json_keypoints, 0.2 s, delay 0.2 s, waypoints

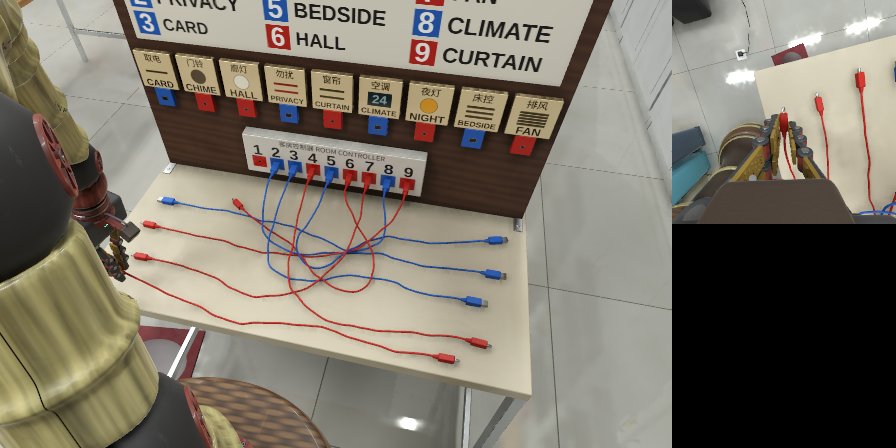R 433 349 80, 3 12 -99, 96 -26 0, 12. Camera -42 -175 820, 66 12 -74, 17 -99 -1
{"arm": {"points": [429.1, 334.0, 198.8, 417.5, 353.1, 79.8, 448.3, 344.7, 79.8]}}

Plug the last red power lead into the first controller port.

{"arm": {"points": [503.8, 280.4, 225.2, 505.5, 297.7, 106.0, 520.9, 284.7, 106.1]}}
